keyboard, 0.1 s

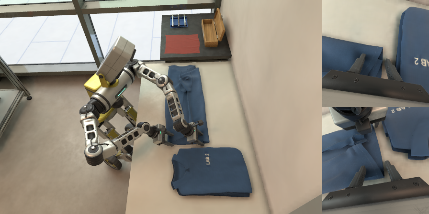R -6 1138 654, 72 69 1, -2 4 -100, 57. L 171 1142 653, 61 79 2, -3 4 -100, 56. Base. Camera 1959, -5 78 62, 100 6 0

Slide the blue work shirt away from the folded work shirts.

R> f1 L> f1
